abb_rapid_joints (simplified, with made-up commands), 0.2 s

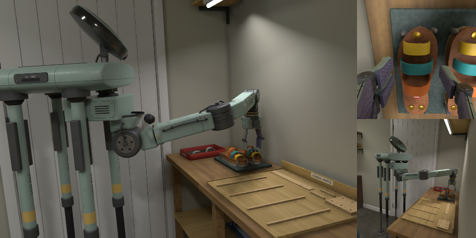R joints -3 102 -88 67 -80 95 -45, 725 387 893, 1 1 -100, -90 -44 -1, 67. Torso joints 600. Base. Camera 590 -1091 1259, -15 98 -15, 99 14 -6
MoveAbsJ [-3.5,101.8,-88.0,67.2,-80.1,95.5,-44.9], v10, fine, tool0;
g_MoveTo 66.9;
Set_torso [600.5];
Set_base [0.0,0.0,0.0];

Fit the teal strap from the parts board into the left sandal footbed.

MoveAbsJ [-5.1,105.3,-86.0,66.6,-77.6,98.9,-43.0], v300, fine, tool0;
g_MoveTo 79.8;
Set_base [0.0,0.1,0.0];
